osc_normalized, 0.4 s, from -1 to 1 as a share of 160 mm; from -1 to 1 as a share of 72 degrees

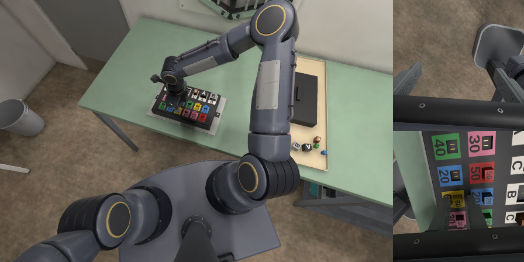R 449 -45 69, -1 0 -100, 83 -56 -1, 25. L 171 461 357, 0 0 -100, 10 -99 0, 110. Base. Head -15 66. Camera 29 -14 744, 39 -10 -91, -26 -97 0

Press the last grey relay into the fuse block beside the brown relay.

[-0.018, -0.030, 0.209, 0.001, 0.001, 0.000, 0.25, 0.000, 0.000, 0.000, 0.000, 0.000, 0.000, -1.00, 0.000, 0.000, 0.000, 0.000, 0.000]
